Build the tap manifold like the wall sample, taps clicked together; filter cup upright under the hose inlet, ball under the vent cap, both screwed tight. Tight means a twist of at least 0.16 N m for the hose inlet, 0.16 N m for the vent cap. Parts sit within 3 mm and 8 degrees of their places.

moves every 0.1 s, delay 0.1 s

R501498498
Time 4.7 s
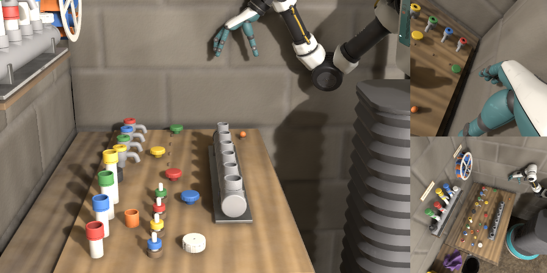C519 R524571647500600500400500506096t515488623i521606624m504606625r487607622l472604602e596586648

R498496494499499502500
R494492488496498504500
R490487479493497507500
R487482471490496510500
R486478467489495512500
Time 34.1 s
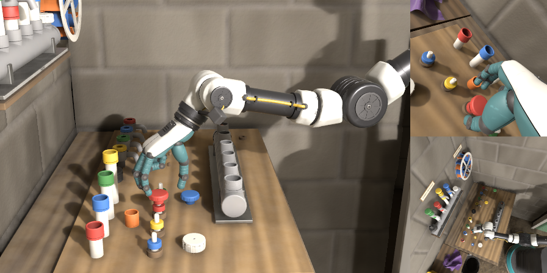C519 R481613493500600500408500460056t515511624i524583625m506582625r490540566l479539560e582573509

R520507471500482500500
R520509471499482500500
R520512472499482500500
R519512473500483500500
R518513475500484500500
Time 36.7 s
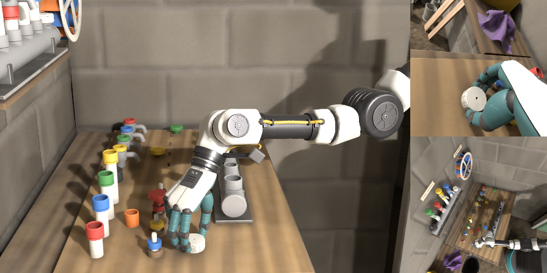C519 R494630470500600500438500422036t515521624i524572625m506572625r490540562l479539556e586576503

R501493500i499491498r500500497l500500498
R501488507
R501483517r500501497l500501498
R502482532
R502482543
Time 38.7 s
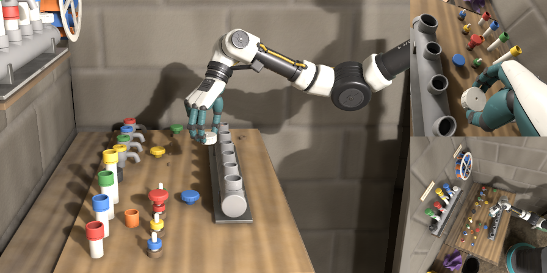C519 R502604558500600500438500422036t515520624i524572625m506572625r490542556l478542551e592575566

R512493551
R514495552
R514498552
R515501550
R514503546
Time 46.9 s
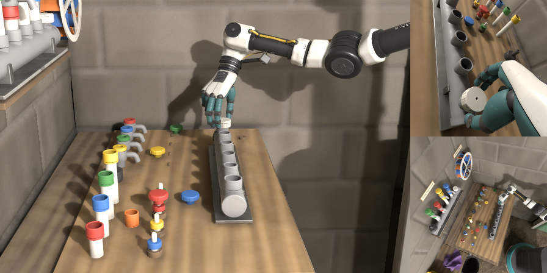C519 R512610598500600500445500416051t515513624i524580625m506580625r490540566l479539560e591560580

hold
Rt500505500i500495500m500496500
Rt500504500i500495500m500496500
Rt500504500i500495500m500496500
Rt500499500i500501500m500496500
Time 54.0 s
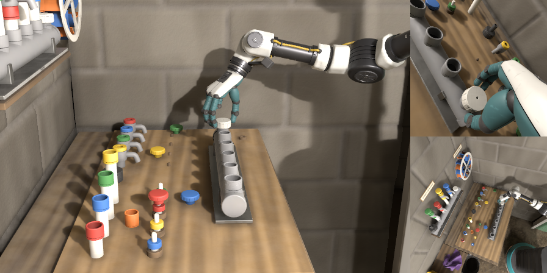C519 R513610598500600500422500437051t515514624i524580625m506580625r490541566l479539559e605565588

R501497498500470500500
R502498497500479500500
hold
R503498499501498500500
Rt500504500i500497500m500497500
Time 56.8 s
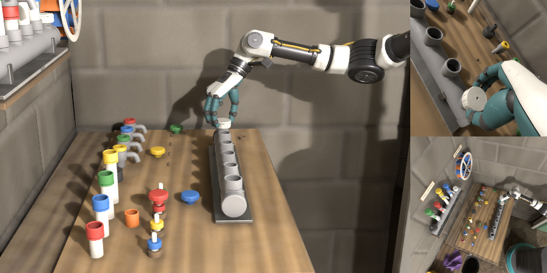C519 R512610598501600500409500459036t515521624i524572625m507572625r490542556l478541551e611567591

R501498499500540501500
R501498499500540500500
R501498499500542500500
R501498500500548500500
R501498500501553500500
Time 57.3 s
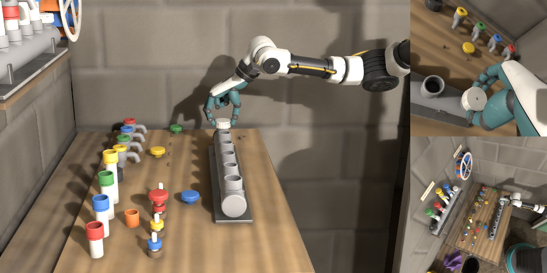C519 R513610598500600499405500531036t515521624i524572625m507572625r490542556l478541551e616575587

R501498500501554500500
R501498500501554499500
R501498500500555499500
R501498500500555499500
R502498500501554499500
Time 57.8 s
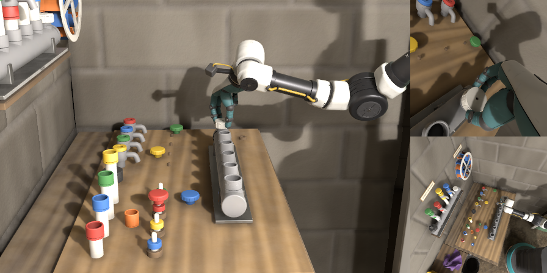C519 R513610598499600499471501596036t515520625i524571625m507571625r490542556l478541551e598583562

R502498500501551499500
R502498499501543499500
R502498499500537499500
R502498500500530499500t503514497i499495499m500495498
R502497500500518499500t501503500i500499500m500499500
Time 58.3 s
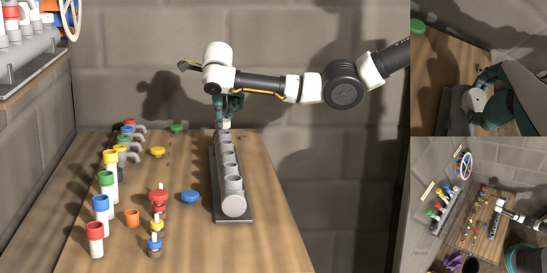C519 R513610598499600500542501591036t514519624i524571625m506571625r490542556l478541551e579569550

Rt501499500i500502500m500502500
Rt501497500i500504500m500504500
Rt501495500i500507500m500507500r500500501l500500501
R502498498i500506500m500507500r500500503l500500503
Rt502497499i500504500r500499503l500499503
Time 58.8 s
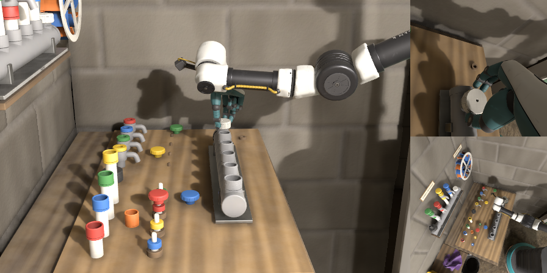C519 R513610598500600500548500588047t514514625i524576625m506577625r490542557l478541552e578566549

Rt501500499i500502500r500498507l501498505
Rt500501500l500499503
Rr500500504l500500503
R502498499500496500500r500500502l500500502
R502498499500484500500r500500502
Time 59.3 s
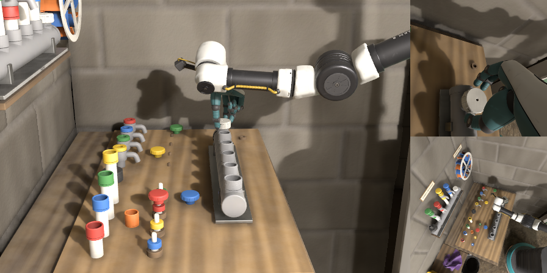C519 R513610598500600500546500589051t515514624i524579625m506580625r490541564l478540558e578567549

R502498500500472500500
R502498500500465500500l500500501
R502498500500457500500
R501498499500451500500
R501498499500447500500l501499501
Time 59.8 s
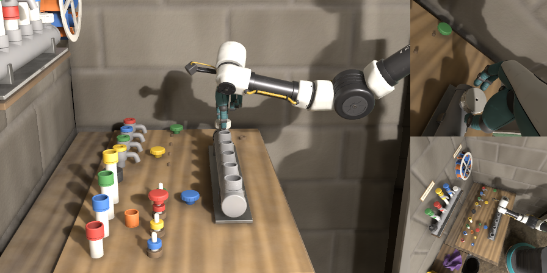C519 R513610598500600500481500598051t515514624i524579625m506580625r490540566l478540559e595582559

R500498499500447501500
R501498499500446501500
R501498499499447500500
R501497499499446500500
R500497499499448501500
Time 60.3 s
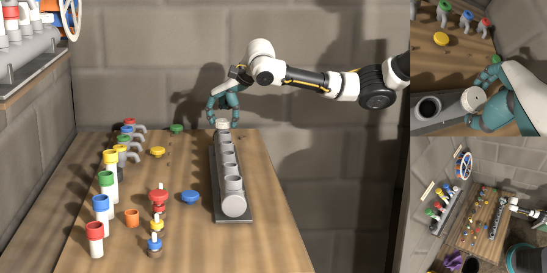C519 R513611598501600501409501541051t515514624i524579625m506580625r490540566l479539560e614578584

R500497499499453501500
R500497499499458501500
R500497500499461500500
R500497501499461500500
R500498500499460500500
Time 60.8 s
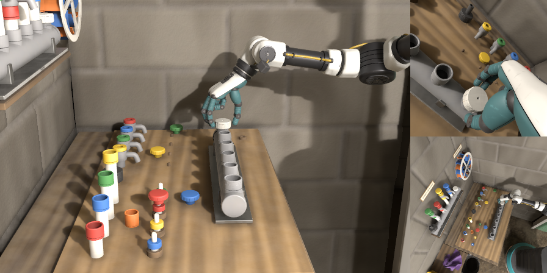C519 R513610597501600500404501473051t515514624i524579625m506580625r490540566l479539560e615568592

R501498499500462500500
R501498498500466501500
R501498499500469501500
R502498498500473500500
R502497497500483500500
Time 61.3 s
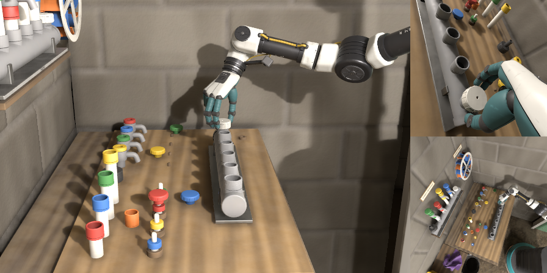C519 R512611598500600499440499420051t515514624i524579625m506580625r490540566l479539560e595562582

hold
hold
Rt500505500i500495500m500495500
hold
Rt500505500i500495500
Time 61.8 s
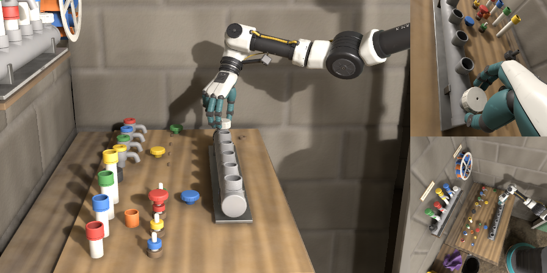C519 R512610598500600499445499416044t515517625i524576625m506576625r490540566l479539560e592560580

Rt500504500i500496500m500496500
Rt500504500i500496500m500496500
Rt500499499i500496500m500496500
Rt500502499i499500500m499500500
Rt501511498i499497499m500497499r500500498l500501498
Rt501519497i499493499m500494498r500500497l500500497
Rt502521495i499491498m500492497
Rt501520496i499490498m500491497r500500497l501500497
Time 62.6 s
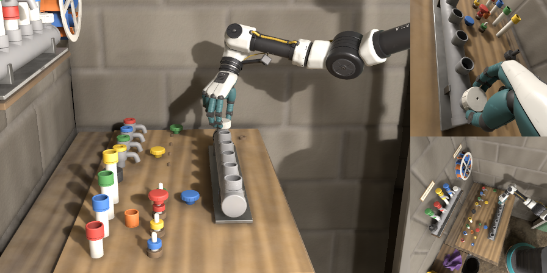C519 R512610598500600499445500417037t515521624i524573625m506573625r490540564l479539558e592560580

Ri499489498m500490498r500500497
Rl501501498
Rr500500497l500500498
hold
R502498499501504500500t501521495m499491497r499500497l500500498
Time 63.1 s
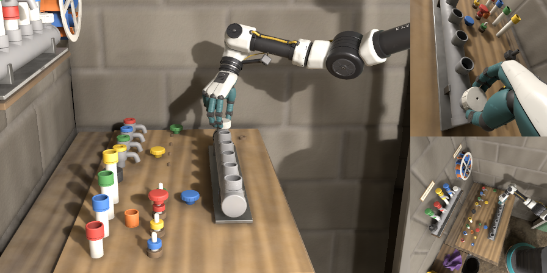C519 R512610598500600499445500417036t515520624i524572625m507572625r491540559l479539554e592560580

R502498500501515500500
R502498500500525500500
R502498500500530500500m500491497r500501499l500501499
R502498500500533500500
R502498500500537500500
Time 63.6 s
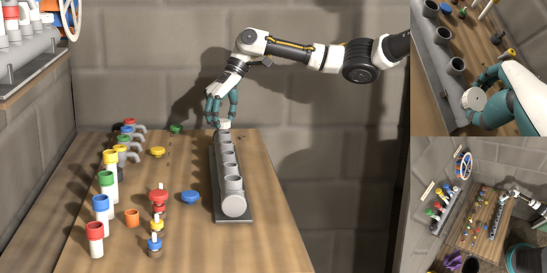C519 R512610598501600500416500445036t514521624i524572625m506572625r490541557l478540552e607566589

R501498499500540501500r500501499l500501499
R501498499500540501500
R501498499500540500500
R501498500500542500500r500502499
R501499500500548500500
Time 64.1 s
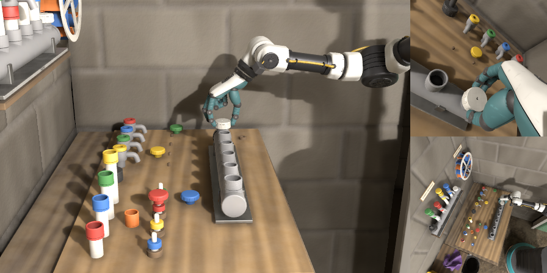C519 R512610597500600500401500513036t514521624i524572625m506572625r490542556l478541551e617572590

R501498500501552500500
R501498500501554500500
R501498500501554500500
R502498501500554499500
R502498501500554499500
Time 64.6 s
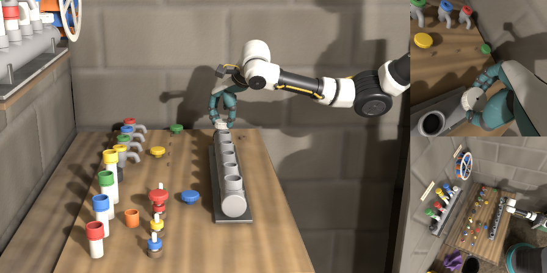C519 R513611598499600499452501588036t515520624i524572625m507572625r490543556l478541551e603584567

R502498500501553499500
R502498500501551499500
R502498500501543500500
R503498500501537500500
R503498500501531500500t502515497i499493498m500494498
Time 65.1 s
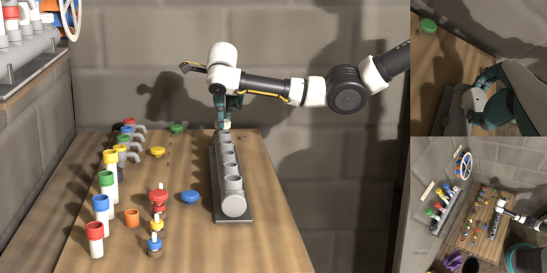C519 R513611598500600500533500595036t514520624i524571625m506572625r490543556l478541551e582572551

R503498500500519500500t501504500i500498500m500498500
Rt500499500i500502500m500501500
Rt500497500i500504500m500503500
R502498500t500496500i500507500m500506500
Rt500495500i500507500m500507500r500499502l501498503
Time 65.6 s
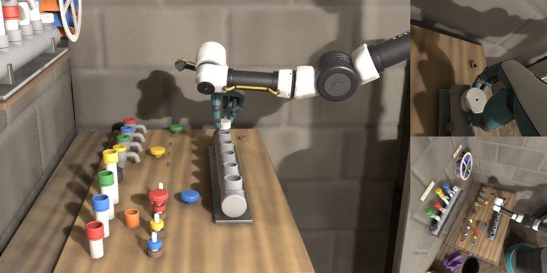C519 R513611598500600500548500588044t515516625i524575625m507575625r490543556l478541551e578566549

Rr500498506l501498505
Rt500498500m500502500r500498504l500499504
Rt501500500r500498506l500500502
Rr500499505l500500502
R501497499500497500500t500501500i499500500
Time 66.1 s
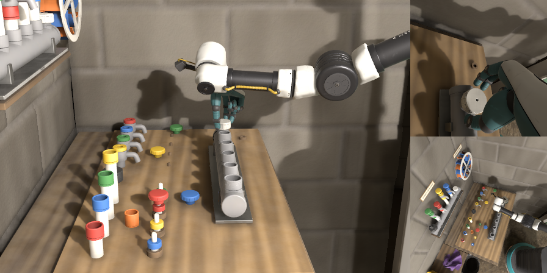C519 R513611598500600500548500588052t515513625i524580625m507580625r490540564l478540556e578566549

R501498499500485500500t500501500l500500502
R502498499500473500500r500500501l500500502
R503499499500465500500
R502498500500458500500
R501498500500451500500l501500501
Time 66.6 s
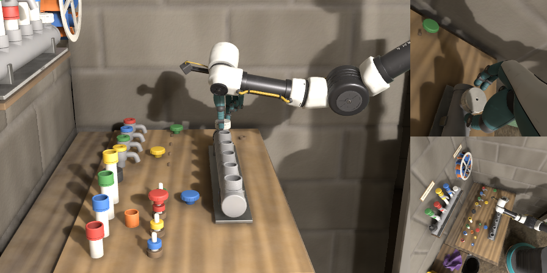C519 R513611598500600500502500600051t515514625i523580625m507580625r490540566l478539559e590580555

R501498499500447500500
R501498499500446501500
R500498499500446501500
R500498499499447500500
R500497499499447500500
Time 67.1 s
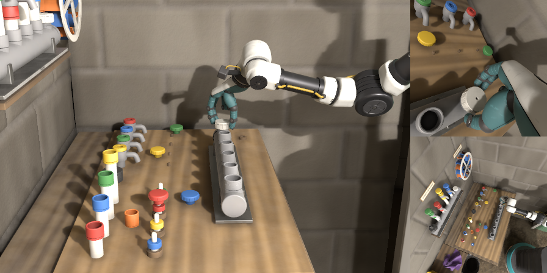C519 R513611598501600501420500559051t515514625i523580625m507580625r490540566l479539559e611582578

R501497499499448501500
R501497499499453501500
R500497499499458501500
R500497500499460500500
R500498501499461500500
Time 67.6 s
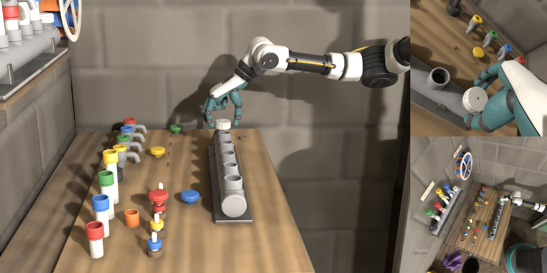C519 R513611597501600500402501481051t515514625i523580625m507580625r490540566l479539559e615569592

R500498500499460500500
R501498499500463501500
R501497498500466501500
R501498499500469500500
R501498498500471500500
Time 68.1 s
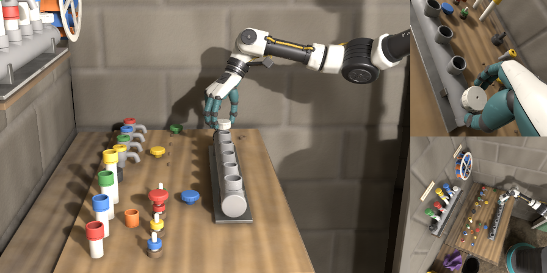C519 R512611598500600500432500427051t515514625i523580625m507580625r490540566l479539559e599564584

R502498497500482500500
hold
R503497499501499500500
R503497500t500505500i500495500m500495500
hold
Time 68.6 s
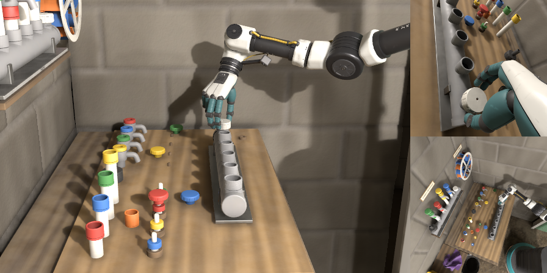C519 R512611597500600500445500416049t515515625i523579625m507579625r490540566l479539559e592560580

Rt500505500i500495500m500495500
R502498498t500504500i500495500m500495500
Rt500504500i500495500m500495500
Rt500499500i500495500m500495500
Rt500505499i500499499m500499499
Rt501513497i500496499m499496498r500500498l500500498
Rt502521495i499492498m499492497r500500497
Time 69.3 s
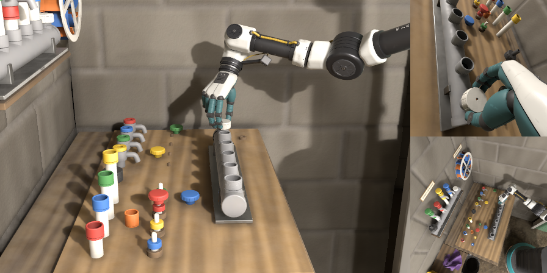C519 R512611597500600500445500417039t515519625i524573625m507573625r490540566l479539559e592560580

Rt502520495i499490498m500491497l500500497
Rt501519496i499489498m500490497r500500497
Rr500500497l501501498
Rl501501498
Rr500500497l500501498
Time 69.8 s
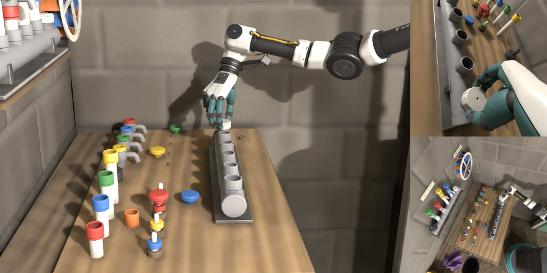C519 R512611598500600500445500417036t515521624i524572625m506572625r491540560l479541554e592561580

hold
R502497499500502500500t501520495r499500497l500500498
R502498500500512500500
R502498500500523500500r500501498l500501498
R502498499500529500500
R502498500500532500500
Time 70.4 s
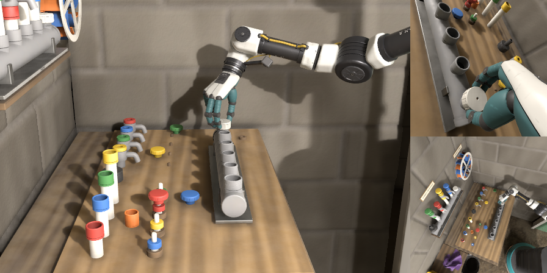C519 R512611598500600500428500430036t514521624i524572625m506572625r490540557l478541552e599564584

R502498500500535500500t503519496i498490498r499502499l500500499
R502498499501538501500
R501498499501539501500
R501498499500540500500
R501498500500541500500
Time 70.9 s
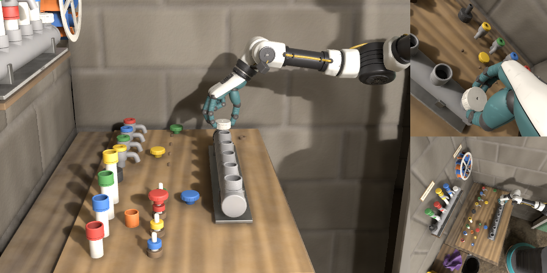C519 R512611598500600500400500493036t515521624i524572625m506572625r490542556l478542551e616570592

R501498500500546500500
R501498500500550500500
R501498500500554500500
R501498500501555500500
R502498500501554499500
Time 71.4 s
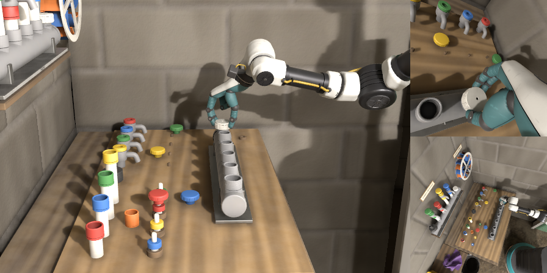C519 R513611598500600499425500566036t516521624i524572625m506572625r490542556l478542551e612581579

R502498500501554499500
R502498500501553499500
R502498500501552500500
R502498500501545500500
R502498500501538500500
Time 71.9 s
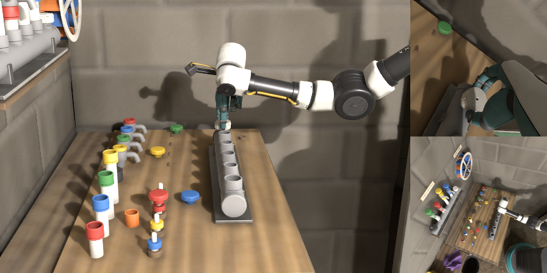C519 R513611598500600500516500599036t516520624i524571625m506571625r490542556l478542551e587577553

R502498500500533500500t501519496i498491498m500493498
R502498500500523500500t500508498i499496499m500497499
R502498500500511500500t501500500i500501500m500501500
Rt501498500i500503500m500503500
R502497499500500500500t501496500i500505500m500505500
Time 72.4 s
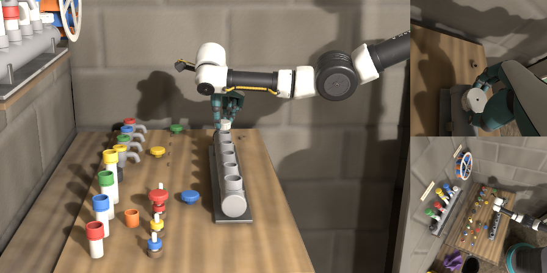C519 R513611598500600500548500588040t515518624i524573625m506573625r490542556l478542551e578566549

Rt501495500i500508500m500507500r500498502l500499501
Rt501495500i500506500r500498506l501498505
Rt500498500i500503500r500500505l500499504
Rr500500503l500499503
Rr500500502l500500502
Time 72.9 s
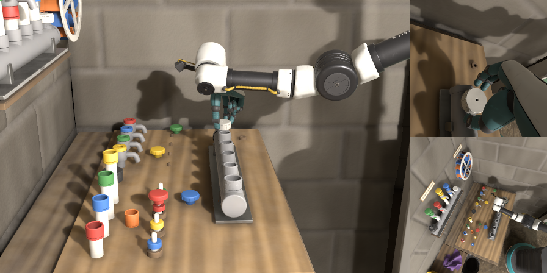C519 R513611598500600500548500588052t515513624i524580625m506580625r490541562l478540556e577566549

Rr500500502
R502498499500490500500r500500502l501500502
R502498499500477500500t500501500r500500502
R502499500500468500500r500500502l501500502
R502498500500461500500r500500502
R501498500500453500500
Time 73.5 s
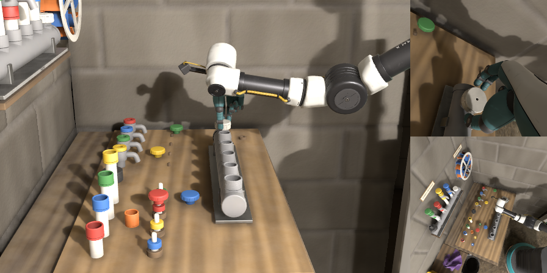C519 R513611598500600500508500600051t516514624i524580625m506580625r490541565l479539558e588578554

R501498499500448501500r500499501l500500501
R501498499500447501500
R501498499500447500500
R500498499500446500500
R500497499499446501500
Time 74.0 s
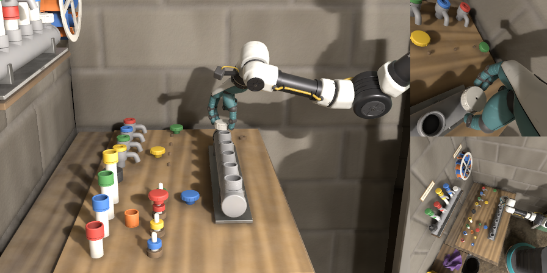C519 R513611598501600501424500566051t516514624i524580625m506580625r490540566l478539559e610583576

R500497499499446501500
R501497499499450500500
R500497499499456500500
R500497500499460501500
R500497500499461501500
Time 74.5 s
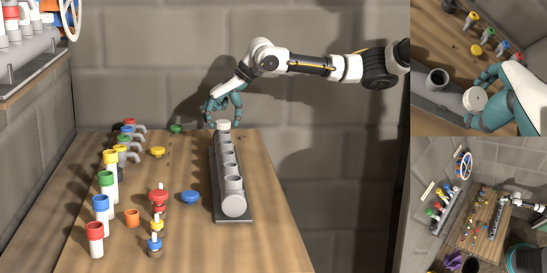C519 R513611597500600501401501486051t516514624i524580625m506580625r490540566l478539559e616569592

R501498501499461500500
R500498500499462500500
R500498499500465500500
R501498498500468500500
R502498498500470500500
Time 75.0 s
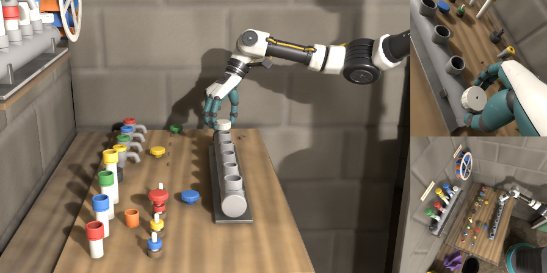C519 R512611598500600500425500434051t516514624i524580625m506580625r490540566l478539559e605566587

R502497498500477501500
R502497497
R503498499501497500500
Rt499501500i500499500
R502497499t499505500i500495500m500496500
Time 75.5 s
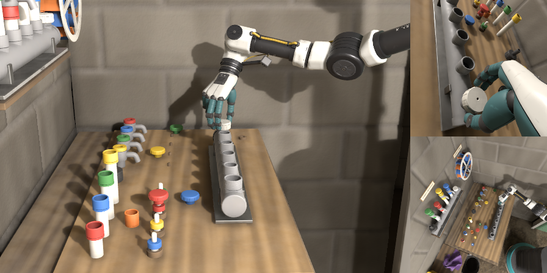C519 R512611597500600500445500416051t515514624i524580625m506580625r490540566l478539559e592560580

hold
Rt500505500i500495500m500496500
Rt500504500i500495500m500496500
Rt501500500i500495500m500496501
Rt500499500i501500500m500496501
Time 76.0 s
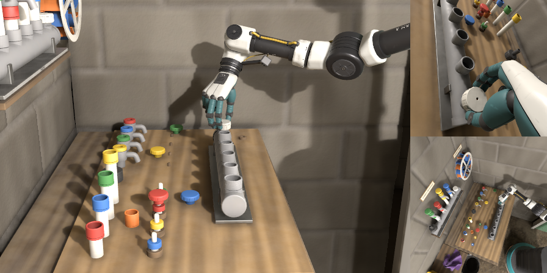C519 R512611597500600500445500417040t515518625i524573625m506573625r490540566l478539559e592560580

Ri500501500m500496500
hold
Rt501508499i499495500m500497499r500500499l500500499
Rt501513498i499493499m500495498r500500497l501500497
Rt501510498i499494499
Rt501510498m500494498r500500497
Rt501512498i499493499r500500497l501500498
Rt501513498m500493498l500500498
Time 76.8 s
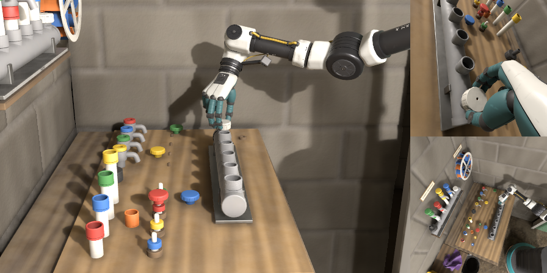C519 R512611597500600500445500417037t515520624i523572626m506571625r490540562l479540556e592560580

Rr500500497l500500498
R502498500500508500500r500501497l500500498
R502498500500519500500l500501498
R503498500500527500500t501514497i499492498r500501498l500501498
R503498500500530500500t501517497i499490498m500491498r500501498l500501498
R502498500500534500500t502518496i499489497m500490497
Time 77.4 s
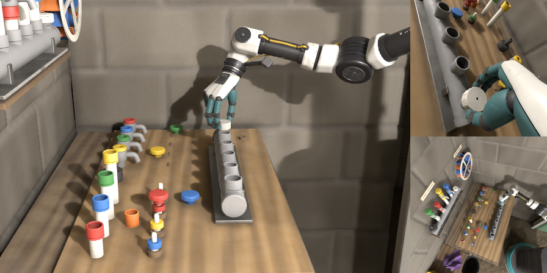C519 R512611598500600500424500434036t514521624i523573626m506572625r490541558l478541552e605566587

R502498499500538500500r500501499l500501499
R502498499500540501500r500501499
R502498499500540501500
R501498499500540500500
R501498499500544500500
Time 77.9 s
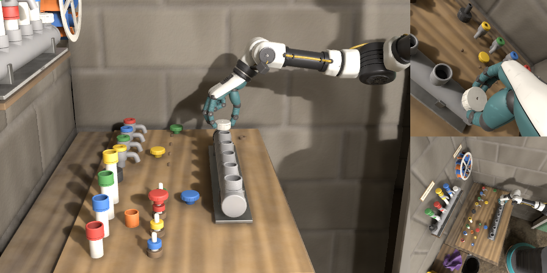C519 R512611598500600500401500488036t514521624i524573625m506572625r490542556l478542551e616569592

R501498499501549500500
R501498500501553500500
R501498500501554500500
R502498500501554500500
R502498500500554499500
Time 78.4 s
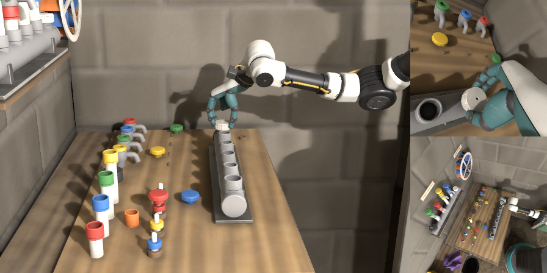C519 R513611598499600500433500574036t515520624i524572625m506571625r490542556l478542551e606584571

R502498500500555499500
R502498499501554499500
R502498499501548500500t502520495i499491498r499501499
R502498499501540500500
R502498499501534500500
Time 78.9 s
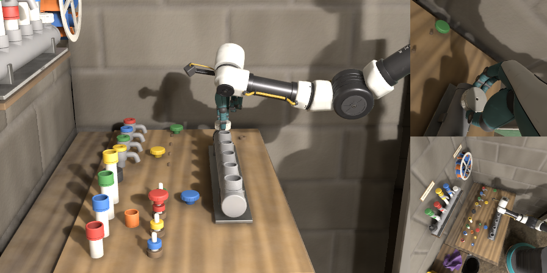C519 R513612598500600499518501598036t515520624i524571625m506570625r490542556l478542551e585575552

R502497500500528500500t501512498i499494499m500495498
R502497500500515500500t500502500i500499500m500499500
R502497500500505500500t500498500i500502500m500502500
Rt501497500i500504500m500504500
Rt501494500i500507500m500508500r500499502l500499501
